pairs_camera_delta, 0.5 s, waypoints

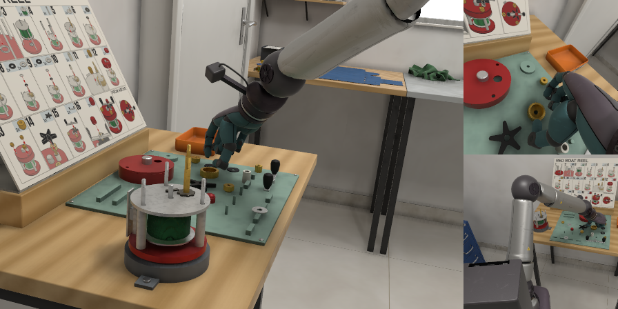R -40 18 1003, -37 91 19, -30 -31 90, 28, tips 16 17 107, 16 77 107, 6 44 74, -10 40 66, -22 39 60. Base. Camera 339, 8 -95 -29

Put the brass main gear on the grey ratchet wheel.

position x=-3 y=+24 z=+6 rotation rx=-0.1 ry=+0.0 rz=+0.0 grip=+1 thumb thumb_x=+0 thumb_y=+0 thumb_z=+0 index index_x=+0 index_y=+0 index_z=+0 middle middle_x=+0 middle_y=+0 middle_z=+0 ring ring_x=+0 ring_y=+0 ring_z=+0 little little_x=+0 little_y=+0 little_z=+0 | base forward=+0 left=+0 turn_left=+0.0
